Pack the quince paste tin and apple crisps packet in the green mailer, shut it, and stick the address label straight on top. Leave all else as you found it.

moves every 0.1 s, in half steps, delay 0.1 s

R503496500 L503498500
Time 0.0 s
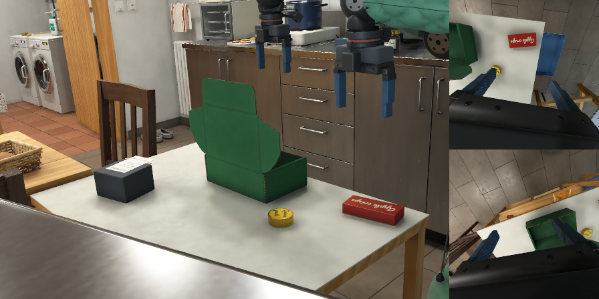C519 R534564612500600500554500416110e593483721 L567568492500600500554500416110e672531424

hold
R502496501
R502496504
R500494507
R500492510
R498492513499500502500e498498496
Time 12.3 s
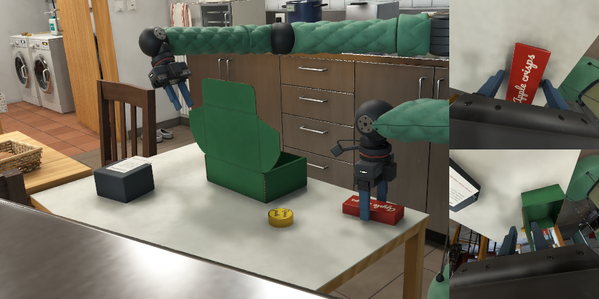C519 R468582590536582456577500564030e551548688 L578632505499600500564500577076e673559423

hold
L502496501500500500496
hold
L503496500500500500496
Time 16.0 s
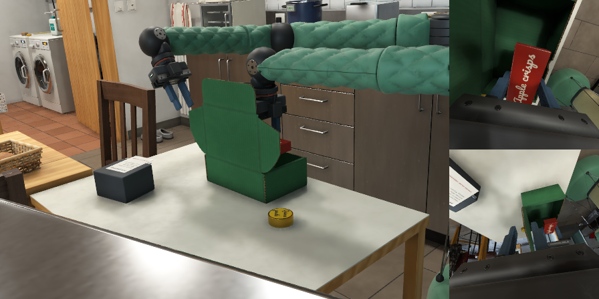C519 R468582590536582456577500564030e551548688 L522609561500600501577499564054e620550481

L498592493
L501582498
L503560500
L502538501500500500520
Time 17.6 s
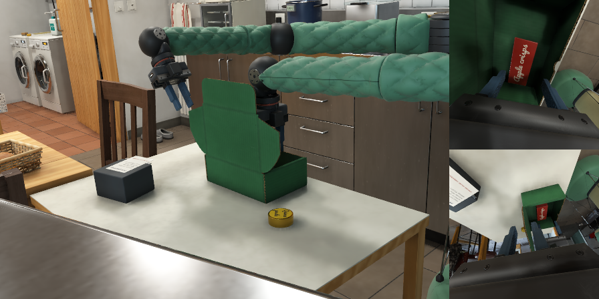C519 R468582590536582456577500564030e551548688 L524609560499600500577501564074e621550479

L572444414505500504500
L573458395506500505500
L572462394508500503500
L564470388509500504500
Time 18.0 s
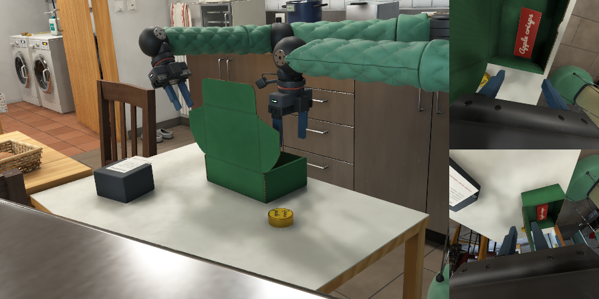C519 R468582589536582456577500564030e551548688 L540597540495600505577501564077e638544453

L545482384508500506504
L505512384510500507500e555530444
L465538396510500507500e524540475
L433560415508500506500
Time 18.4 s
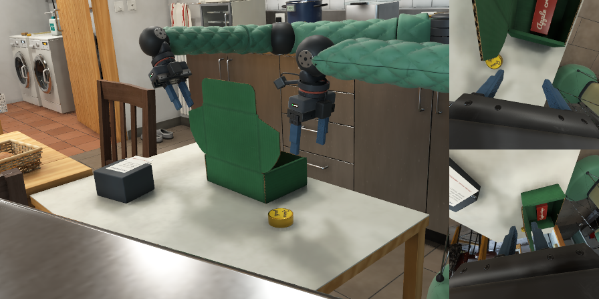C519 R468582590536582456577500564030e551548689 L541599518490599512577500564081e650548439

L418568429506500505503
L425580444506500505500
L440580457504500505500
L466570475
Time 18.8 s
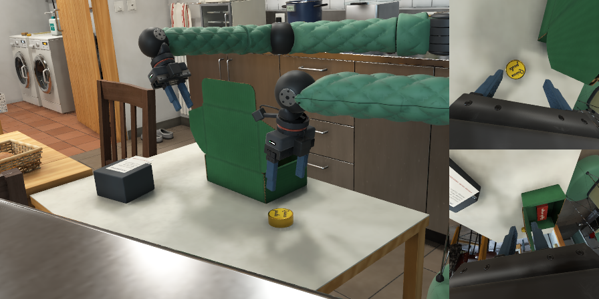C519 R468582590536582456577500564030e551548689 L527613506488598516577499564084e648556441

L489554492
L500528500
hold
L503498500
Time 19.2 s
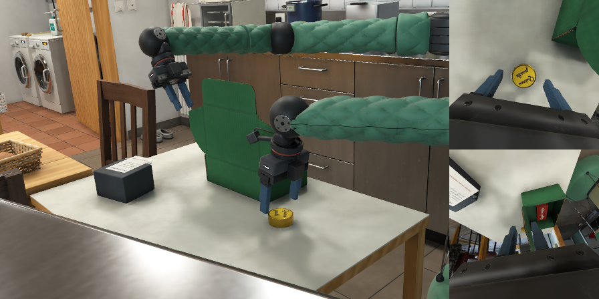C519 R468582590536582456577500564030e551548689 L524623504487598516577500564084e647562443

hold
hold
hold
L503514502502500501497
L503534502
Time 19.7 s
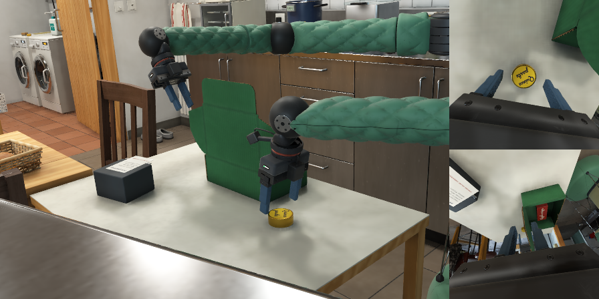C519 R468582590536582456577500564030e551548689 L524623504487598516577500564084e647563443

L504544501
L503534500
L503520500
hold
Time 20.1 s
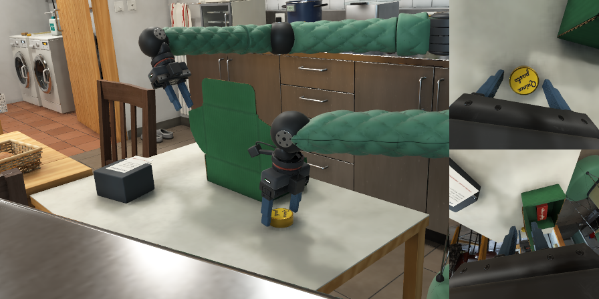C519 R468582590536582456577500564030e551548689 L524631505487598517577500564081e647566444

L503496500499500502500
L503496500499500502496
hold
hold
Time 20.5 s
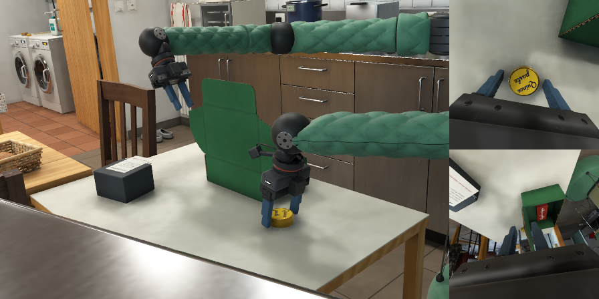C519 R468582590536582456577500564030e551548689 L524631505486598516577500564078e647567444

L503496500500500500496
hold
L503496500500500500496
hold
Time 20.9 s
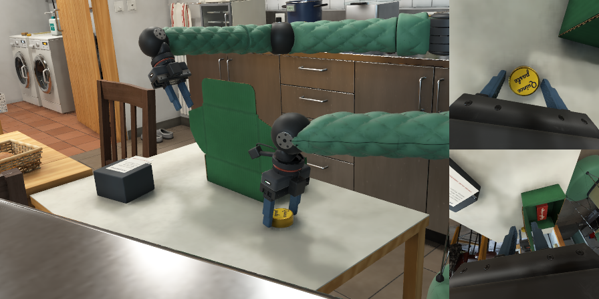C519 R468582590536582456577500564030e551548689 L524631504486598516577500564069e647567444

L502496501500500500496
hold
L503496500500500500496
hold
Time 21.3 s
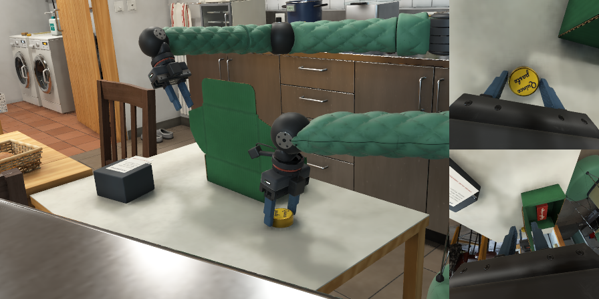C519 R468582590536582456577500564030e551548689 L524631505487598516577500564061e647567444

L503498500500500500496
hold
L503498500500500500496
hold
hold
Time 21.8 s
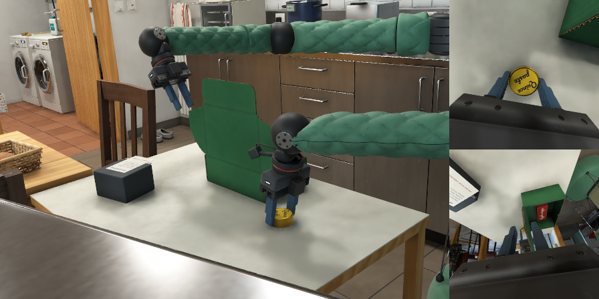C519 R468582590536582456577500564030e551548689 L524631505487598516577500564057e647567444

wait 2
L503476500
L504450498
L506416489
L512398477
L520382457
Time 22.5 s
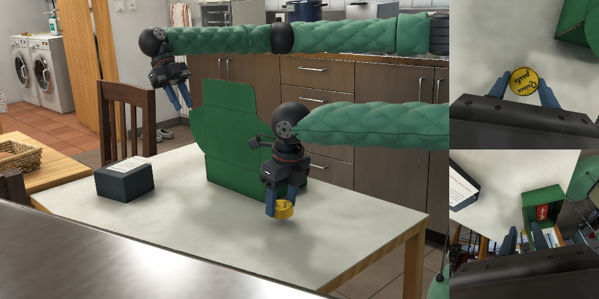C519 R468582590536582456577500564030e551548689 L524623504487598516577500564057e648563443

L531384448
L554392471
L578408503
Re494506478 L592444547e536478472
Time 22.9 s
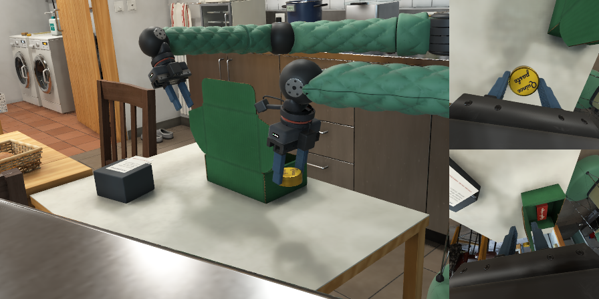C519 R468582590536582456577500564030e551548689 L533598496486598516577500564057e657550433

L591476578e522490484
L571500608
L533506622
L489512629
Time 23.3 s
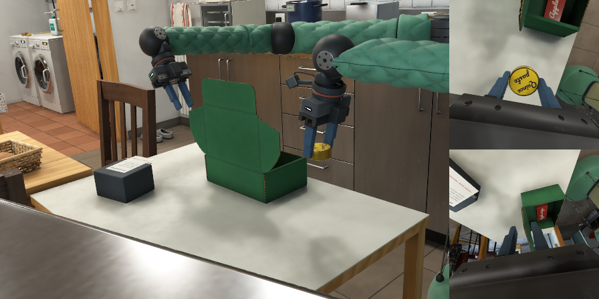C519 R468582590536582456577500564030e551548689 L548594513486598516577501564057e658547433

L453514622
L433514613
L429514609
L427512608500500503506
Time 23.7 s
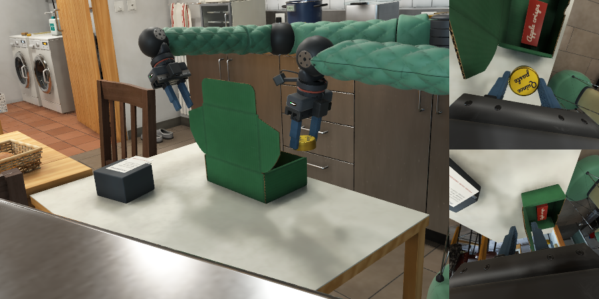C519 R468582590536582456577500564030e551548688 L539597537487598516577500564057e641549449

L425512611
L426514609
L426514609
L425514611
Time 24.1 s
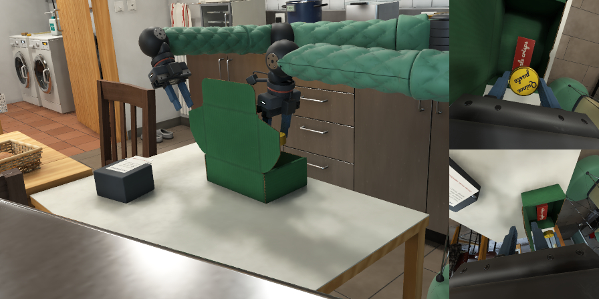C519 R468582590536582456577500564030e551548688 L525600557487598516577500564057e628550466

L428512603500498503500
L446508579
L464504555
L482500527
